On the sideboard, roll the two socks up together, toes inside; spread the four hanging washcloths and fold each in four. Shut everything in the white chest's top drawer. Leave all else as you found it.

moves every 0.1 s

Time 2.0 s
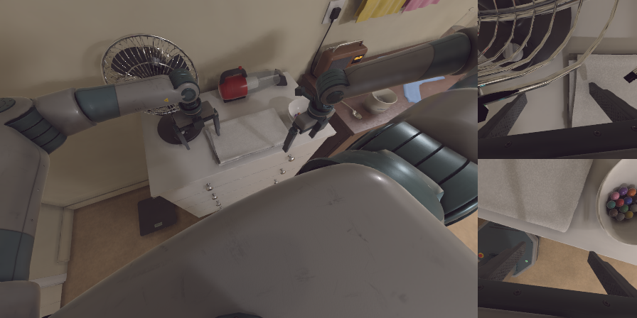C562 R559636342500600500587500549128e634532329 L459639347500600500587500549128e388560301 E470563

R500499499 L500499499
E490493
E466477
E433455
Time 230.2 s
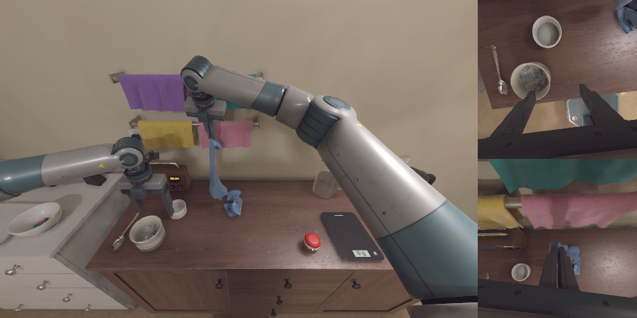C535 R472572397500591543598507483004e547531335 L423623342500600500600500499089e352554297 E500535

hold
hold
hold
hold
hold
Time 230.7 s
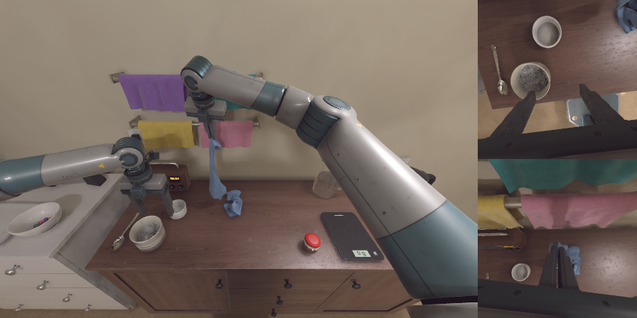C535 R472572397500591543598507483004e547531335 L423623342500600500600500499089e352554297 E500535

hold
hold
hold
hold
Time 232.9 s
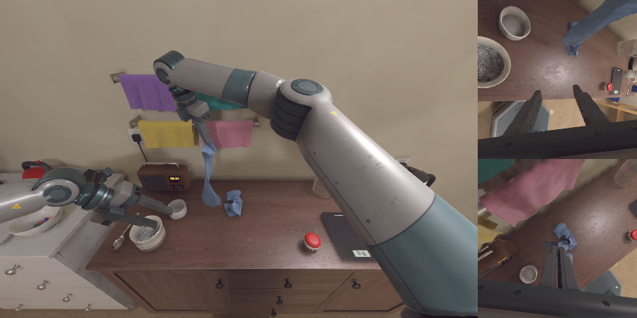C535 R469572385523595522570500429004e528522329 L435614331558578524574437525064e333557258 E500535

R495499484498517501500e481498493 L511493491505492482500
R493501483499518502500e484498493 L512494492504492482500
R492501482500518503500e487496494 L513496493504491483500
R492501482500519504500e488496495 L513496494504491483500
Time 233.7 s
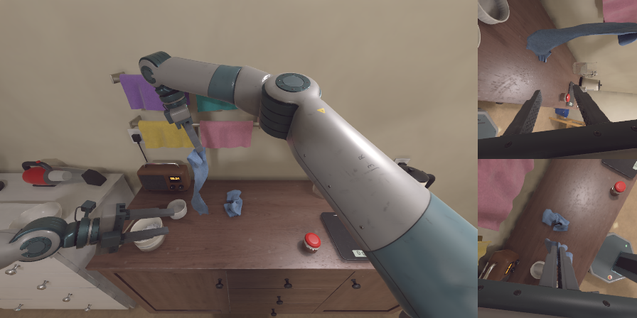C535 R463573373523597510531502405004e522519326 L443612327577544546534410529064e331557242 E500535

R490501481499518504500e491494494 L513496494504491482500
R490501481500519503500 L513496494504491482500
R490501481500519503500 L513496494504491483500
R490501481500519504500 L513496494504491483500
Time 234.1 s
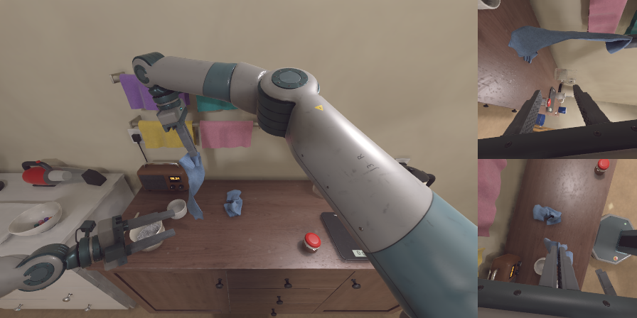C535 R458574367521598504508503400004e520517325 L447611325579524556510404527064e331559242 E500535

R490501482500518504500e496496497 L512497494504492484500
R493501484500515503500e498493496 L510497495504493486500
R495500488500511502500e496494496 L507497496503495490500
R497500492e497498497 L504498497502497494500
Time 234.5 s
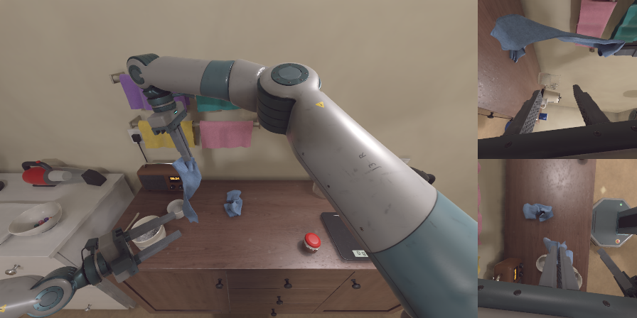C535 R455575362518598500488503401004e520515324 L450610324577507564490403523064e332565247 E500535

R500499496500503501500
R501499498
hold
hold
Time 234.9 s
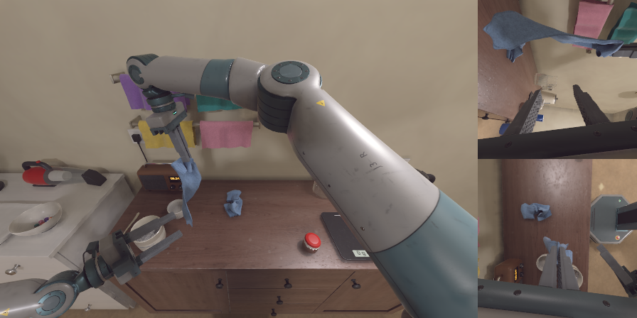C535 R454575361517599500485502401004e520515324 L450610324576505565487403522064e332566247 E500535

hold
hold
hold
hold
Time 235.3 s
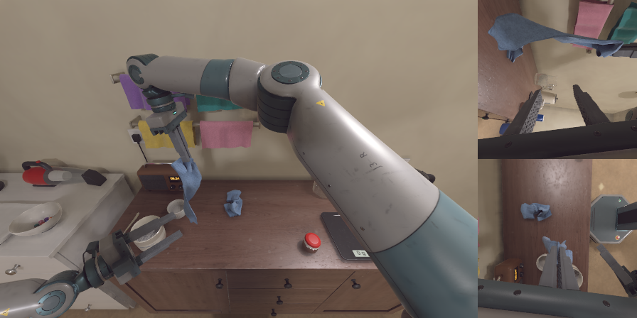C535 R454575361517599500485502401004e520515324 L450610324576505565488403522064e332566247 E500535

hold
hold
hold
hold
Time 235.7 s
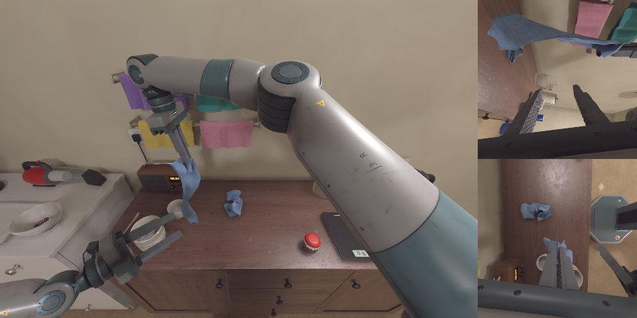C535 R454575361517599500485502401004e520515324 L450610324576505565488403522064e332566247 E500535

hold
hold
hold
hold
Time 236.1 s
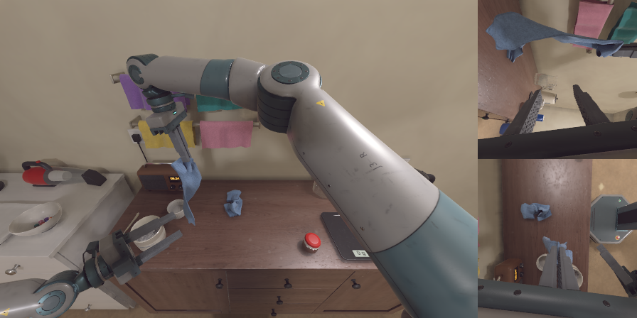C535 R454575361517599500485502401004e520515324 L450610324576505565488403522064e332566247 E500535

hold
hold
hold
hold
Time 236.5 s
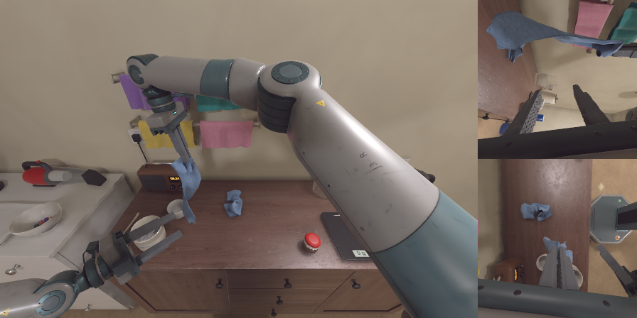C535 R454575361517599500485502401004e520515324 L450610324576505565488403522064e332566247 E500535

hold
hold
hold
hold
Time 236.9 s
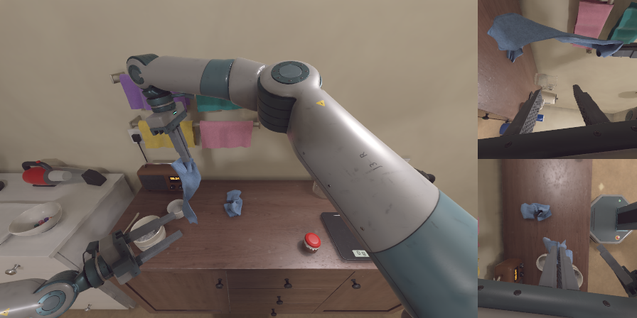C535 R454575361517599500485502401004e520515324 L450610324576505565488403522064e332566247 E500535

hold
hold
hold
hold
hold
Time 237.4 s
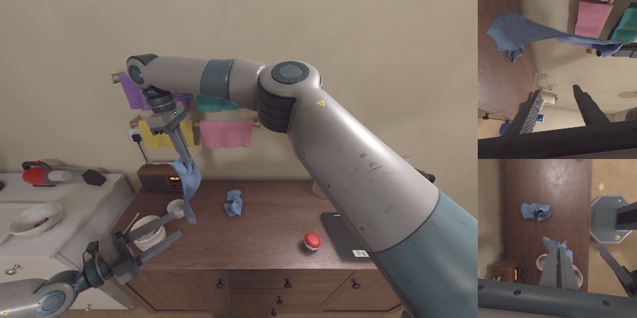C535 R454575361517599500485502401004e520515324 L450610324576505565488403522064e332566247 E500535

hold
hold
hold
hold
R504504499
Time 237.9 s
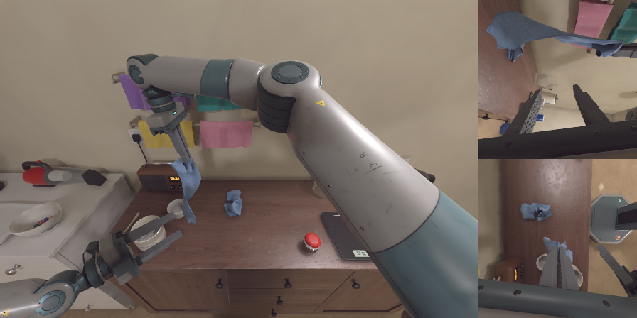C535 R454575361517599500485502401004e520515324 L450610324576505565488403522064e332566247 E500535

R507510499500499501500
R512517500500498502500
R515522501499497502500
R517525501499497502500
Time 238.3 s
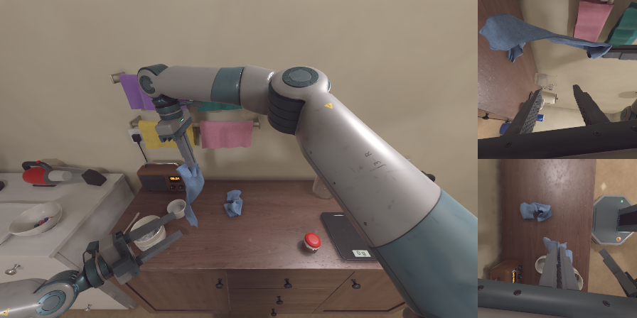C535 R458582362515599500488502401004e525517327 L450610324576505565488403522064e332566247 E500535

R517525501499497502500
R518524501499495502500
R520522502499493502500
R522521503499490502500
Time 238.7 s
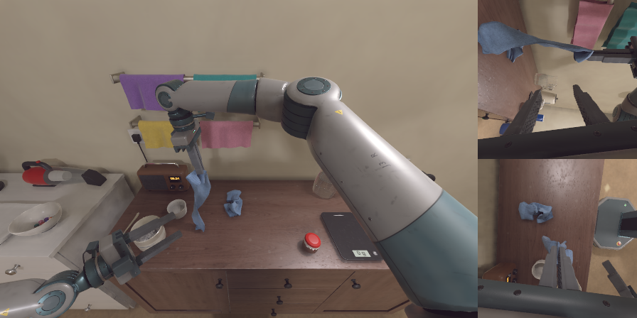C535 R464590362513599500494501400004e534521331 L450610324576505565488403522064e332566247 E500535

R523520503499489502500e524510508
R523520503499489502500
R523520503499489502500
R522520503498489502500
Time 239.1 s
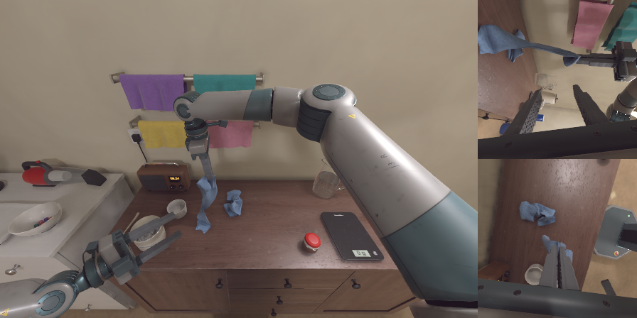C535 R472598364511599501510500400004e544525334 L450610324576505565488403522064e332566247 E500535

R523519503498489502500
R523519503499489501500
R523520503499489501500
R523520503499489502500
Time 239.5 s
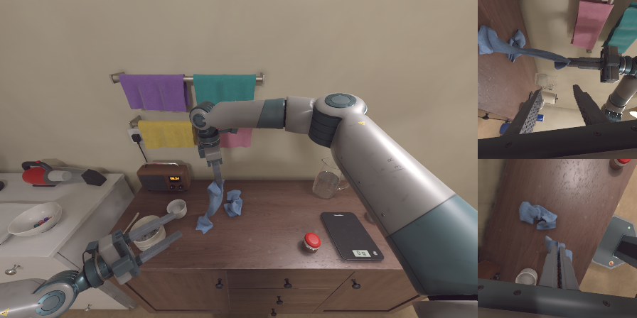C535 R480606365509600500523498403004e553530336 L450610324576505565488403522064e332566247 E500535

R523520502499489502500
R524519501499489502500
R524519500499489502500e522511502
R523520499499488502500
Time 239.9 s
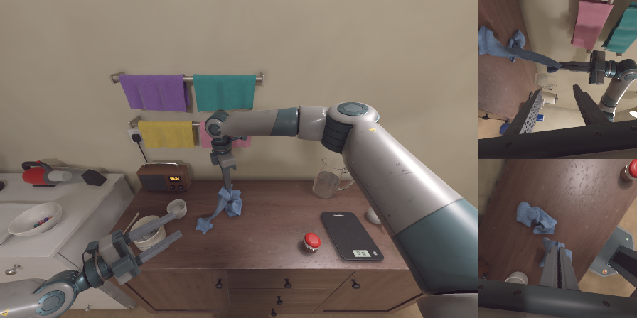C535 R488614366506600500537498407004e562535336 L450610324576505565488403522064e332566247 E500535

R523519498500487502500
R523519497500487502500
R524519497499488501500
R524519497499488501500
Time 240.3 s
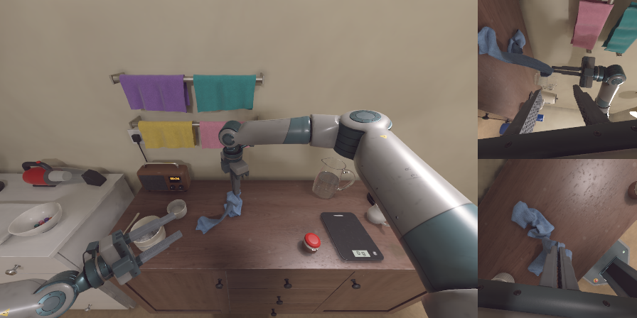C535 R496621366504600500551498414004e572539336 L450610324576505565488403522064e332566247 E500535

R523519497499487502500
R524520496500487502500
R524520496500487502500
R523519496500487502500
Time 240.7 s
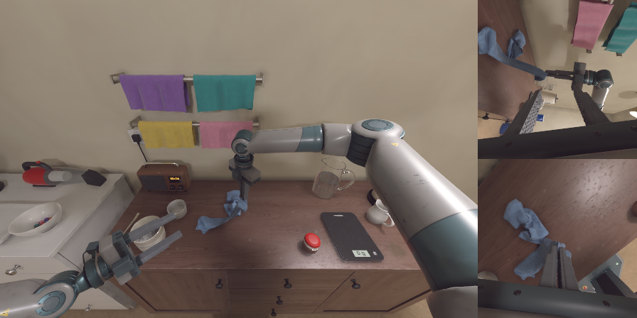C535 R505629365502600501565499424004e581544335 L450610324576505565488403522064e332566247 E500535

R522518496499488502500
R519515498499490501500
R515511498500493501500
R509506498500496500500e507503498
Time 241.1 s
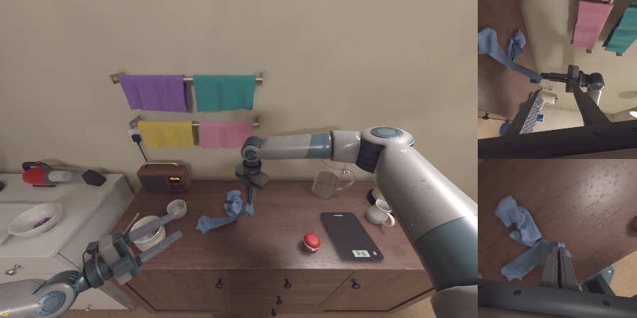C535 R511634364500600500573500432004e588549333 L450610324576505565488403522064e331566247 E500535

Re502499499
R501499499500499500500 Le500500502
R500499499
hold
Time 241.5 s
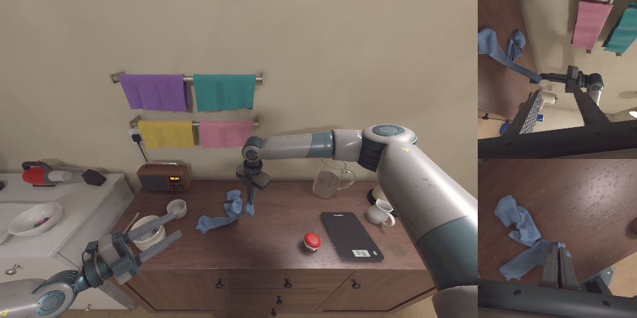C535 R511634364500600500574500433004e588548333 L450610324576505565488403522064e332565247 E500535

hold
hold
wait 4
R505503497
R509507494
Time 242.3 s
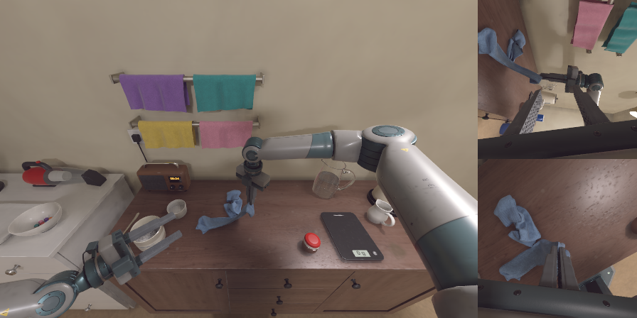C535 R511634364500600500574500433004e589548333 L450610324576505565488403522064e332565247 E500535

R515513491500499500500
R518516489500498500500
R520518489500497500500
R520518488
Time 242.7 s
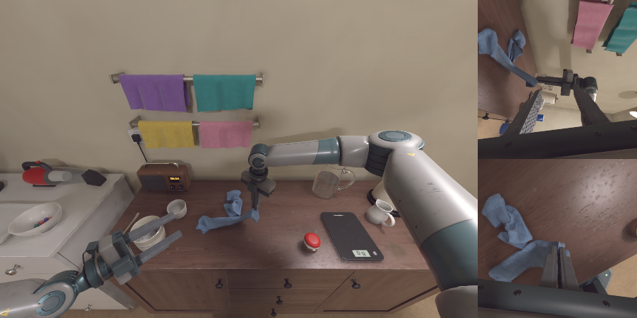C535 R517640360500600500575500434004e594551331 L450610324576505565488403522064e332565247 E500535

R520518488500498501500
R520518488500498500500
R520518489500498500500
R520518488500498500500
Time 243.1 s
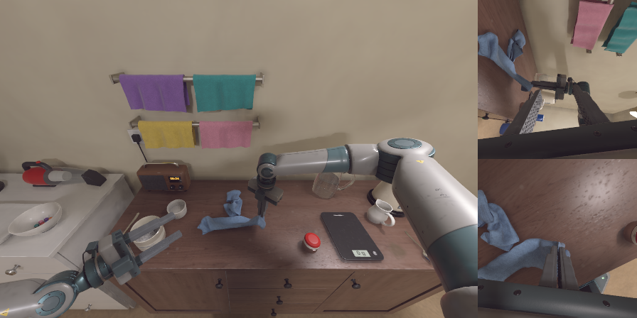C535 R524647357500600500577500436004e601555329 L449610324576505565488403522064e331565247 E500535

R520519487500498500500
R519519486
R517519485
R517519484
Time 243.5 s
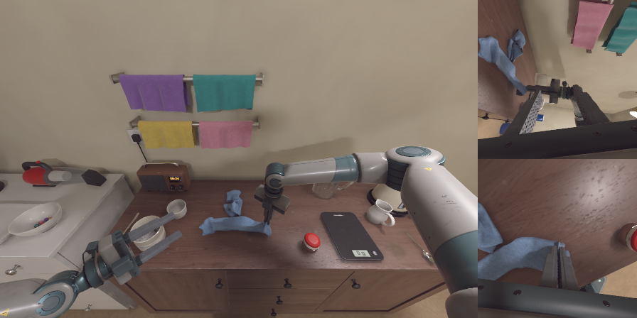C535 R530654352500600500578500437004e607559326 L449610324576505565488403522064e331565247 E500535

R516519484e512508493
R517518484
R516519484
R516519484
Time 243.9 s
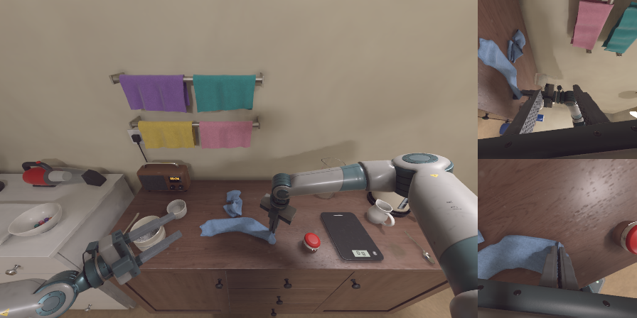C535 R536661346500600500578500437004e611562323 L449610324576505565488403522064e331565248 E500535

R513515486
R510511490
R506506493
hold
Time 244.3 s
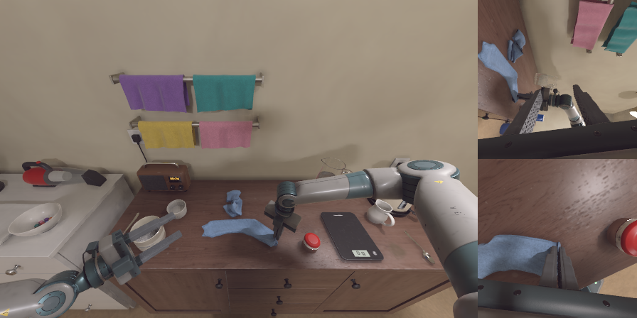C535 R539666343500600500578500437004e615565320 L449610324576505565488403522064e331565248 E500535

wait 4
R500499500
hold
hold
R501500500
hold
hold
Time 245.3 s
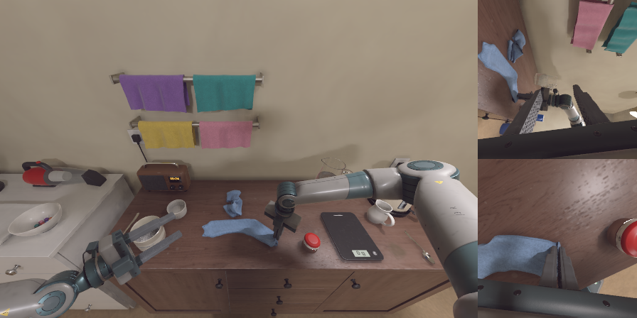C535 R539666343500600500578500437004e614565320 L449610324576505565488403522064e331566248 E500535

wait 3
R500500499
hold
hold
R501500499
hold
hold
R505500496500500500540
R508500493500500500540
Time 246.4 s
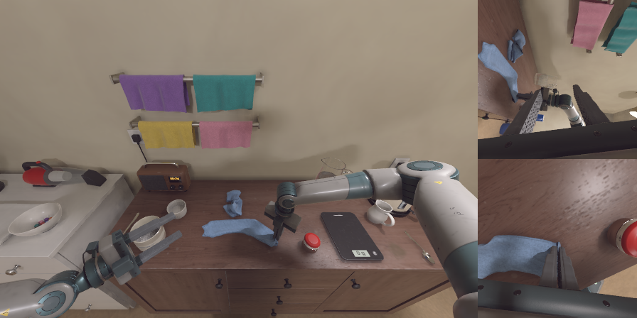C535 R540667343500600500578500437015e615566320 L449610324576505565488403522064e331565248 E500535

R511499491500500500540
R511499491500500501514
R511499491
R510500491
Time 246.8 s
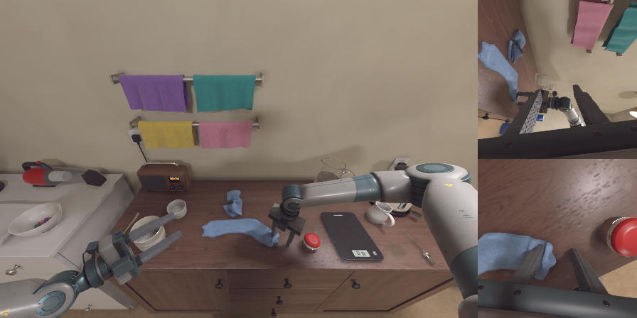C535 R543667340499600500578501437058e619566318 L449610324576505565488403522064e331565248 E500535

R508499494
hold
hold
hold
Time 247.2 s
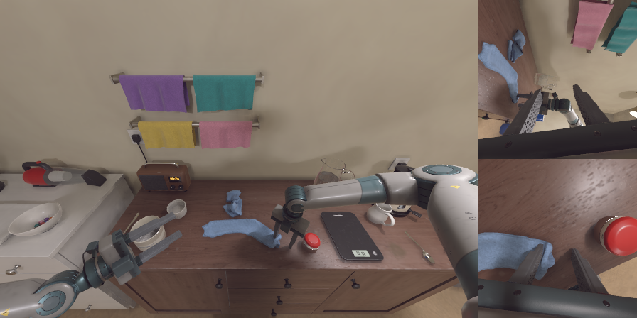C535 R545667338499600500578501437058e621566316 L449610324576505565488403522064e331566248 E500535

R500491499
R500481499
R498469502
R495464505e498476504
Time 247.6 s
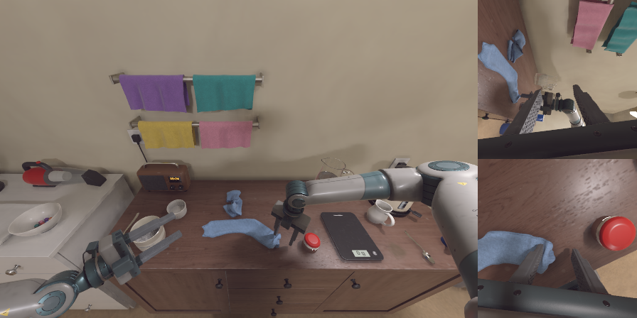C535 R544659339499600500578501437058e621563316 L449610324576505565488403522064e331566248 E500535

R488467513500505499500e489480510
R480473522500510499500e478486516
R474480528500513500500e471492519
R472482530500514500500
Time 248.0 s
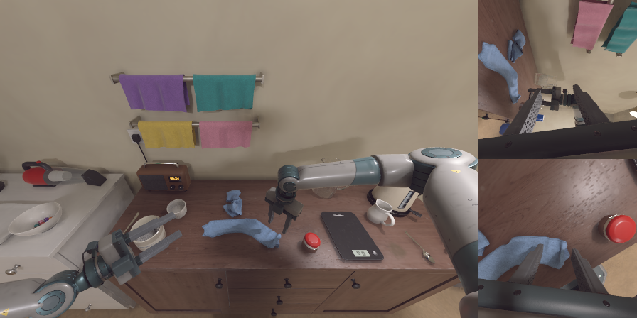C535 R537650347500600500570500428058e615556321 L449610324576505565488403522064e331565248 E500535

R472483530500514500500
R472483530500513500500
R472484530500513500500
R472484531501513500500
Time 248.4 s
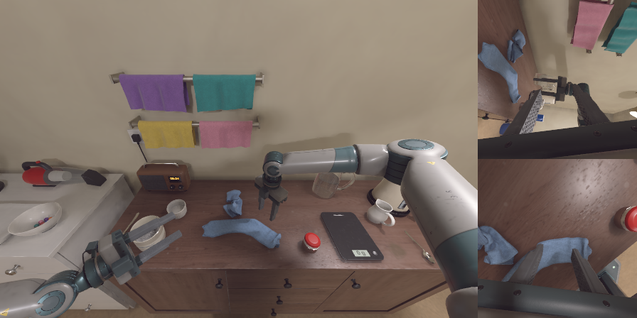C535 R527644358500600499557499418058e604554327 L449610324576505565488403522064e331565247 E500535

R472484531501513500500
R472483531501513500500
R472483530501513500500e463492513
R473484529501513500500
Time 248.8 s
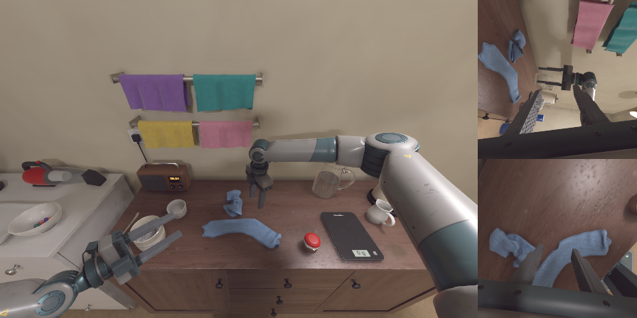C535 R517638370501600499542499409058e592552332 L449610324576505565488403522064e331565247 E500535

R478486524501511500500
R484490518501508500500
R492494510
hold
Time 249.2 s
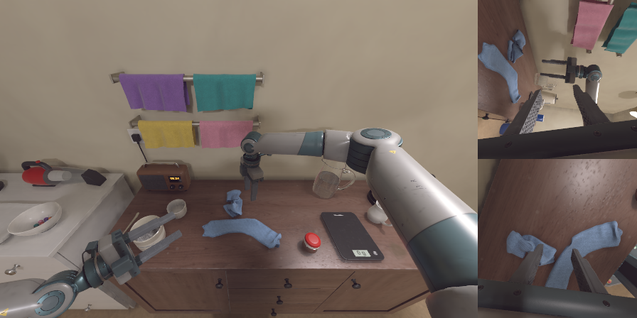C535 R511635376501600500534499406058e583550335 L450610324576505565488403522064e332565247 E500535

hold
R501499499500500501500
hold
hold
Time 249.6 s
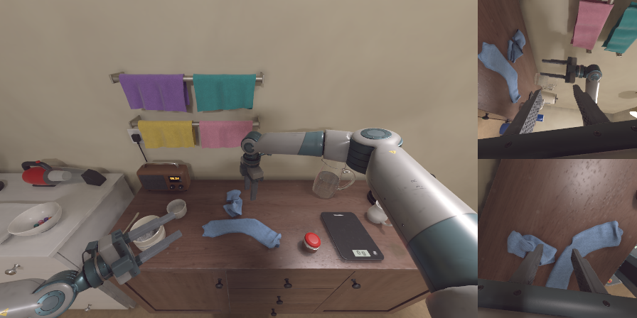C535 R511635377500600500534500406058e583550335 L450610324576505565488403522064e332565247 E500535

R495502505500503500497
R489505512500506500500
R482510521500509500500
R478512527501511500500
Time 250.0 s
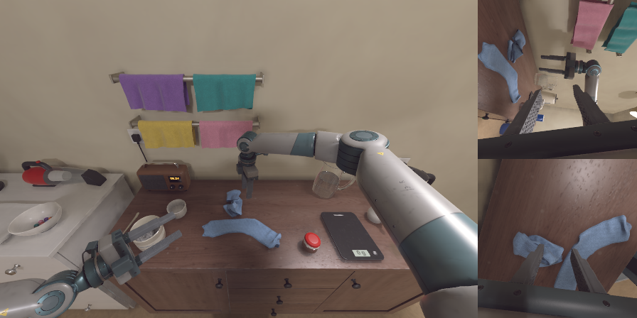C535 R507638382500600499526499403055e578552336 L450610324576505565488403522064e331565247 E500535

R475514531501512500500
R474514532501513500500
R474514532501514500500
R474514532501514500500
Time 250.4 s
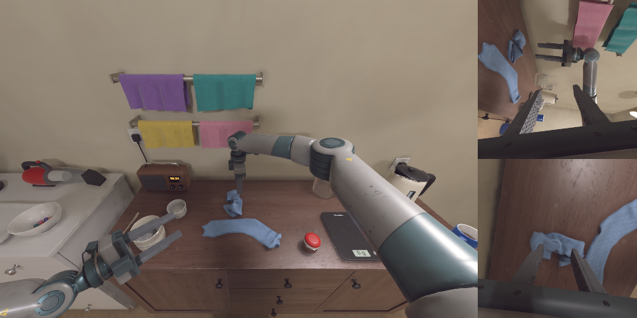C535 R497643394501600499510499400055e561558338 L450610323576505565488403522064e332565247 E500535

R476519530502512501500
R480524527502509501500
R485532521502505500500
R490536515
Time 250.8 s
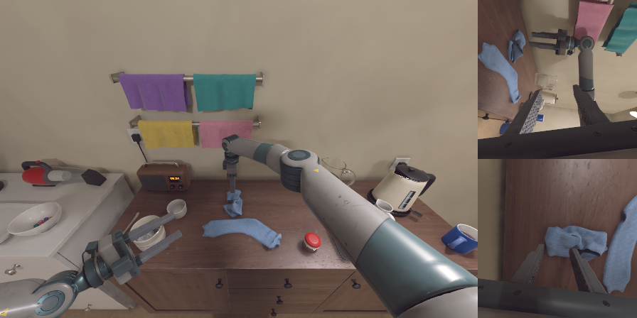C535 R490653403500600499499499400055e541567336 L450610323576505565488403522064e332565247 E500535

R494533509
R497524505e446521480
R499513502e458513483
Re474506489
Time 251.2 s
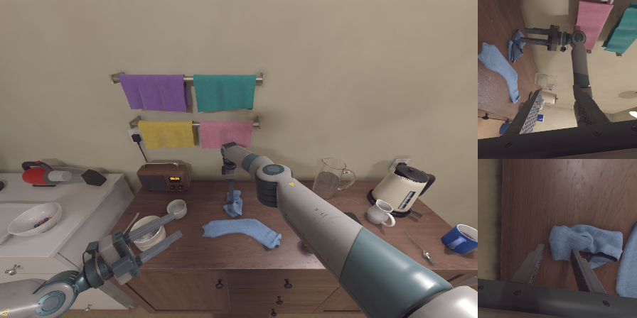C535 R489662406500600499499499400055e523575330 L450610323576505565488403522064e332565247 E500535

R502501498
hold
hold
hold
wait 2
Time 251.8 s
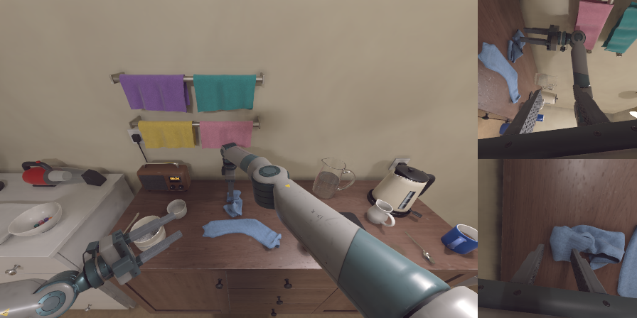C535 R489662406500600500499500400055e521575329 L450610323576505565488403522064e332566247 E500535

R502499496
hold
R502500496
hold
R502500496
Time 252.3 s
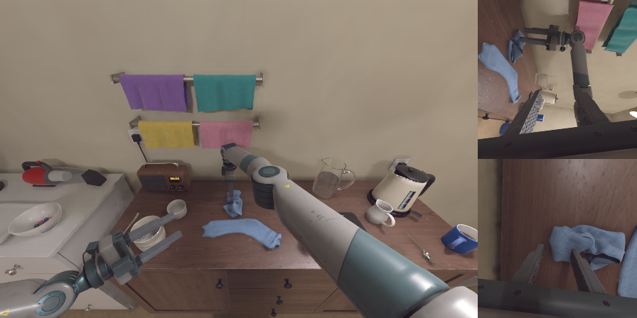C535 R489663406500600500499500400055e521576329 L450610323576505565488403522064e332566247 E500535

hold
hold
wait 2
R502499496
hold
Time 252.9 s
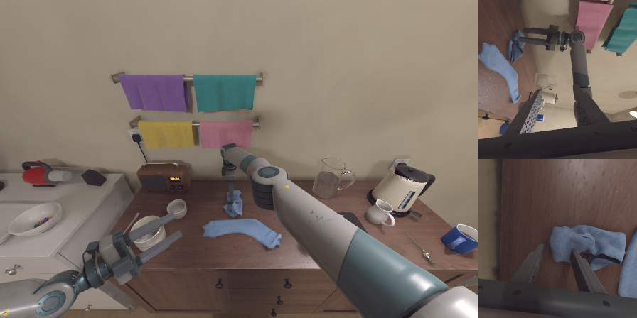C535 R489663406500600500499500400055e520576329 L450610323576505565488403522064e332566247 E500535

R502500496
hold
hold
R502499496
hold
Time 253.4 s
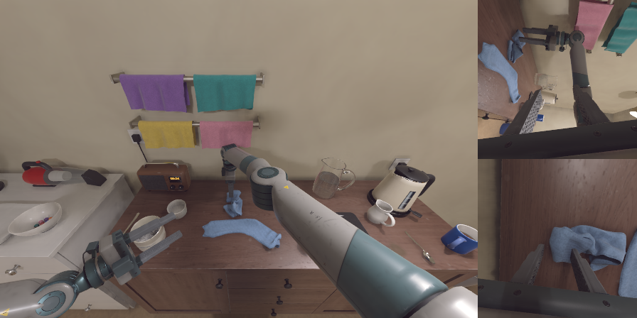C535 R489664406500600500499500400055e520576329 L450610323576505565488403522064e332566247 E500535

R503500496
hold
hold
R502499496
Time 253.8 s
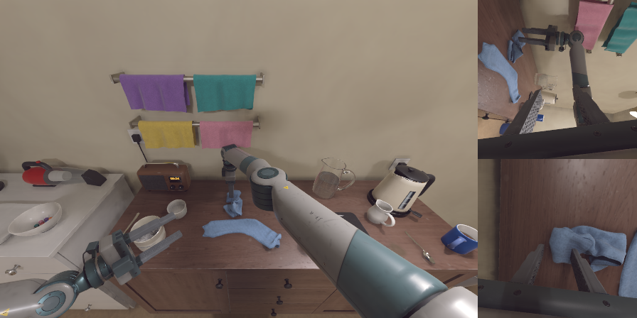C535 R489664406500600500499500400055e520577328 L450610323576505565488403522064e332566247 E500535

hold
hold
hold
R502498496500500500497
hold
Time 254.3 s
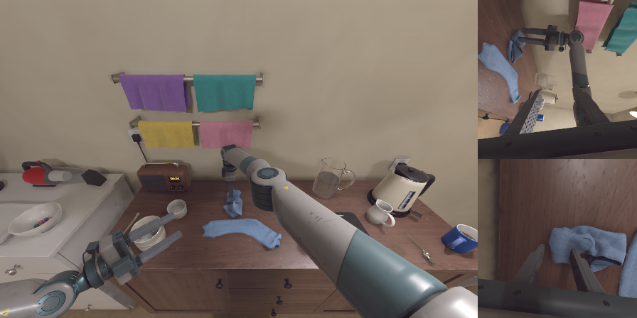C535 R489664406500600500499500400052e520577328 L450610323576505565488403522064e332566247 E500535

R502498496500500500497
hold
R502498496500500500497
hold
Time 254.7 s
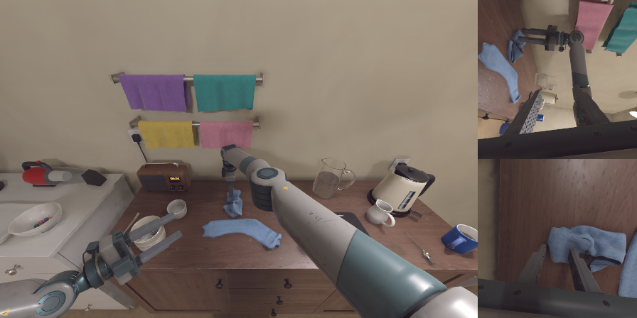C535 R489664406501600500499500400046e520577328 L450610323576505565488403522064e332566247 E500535

R502498497500500500497
hold
R502498497500500501497
hold
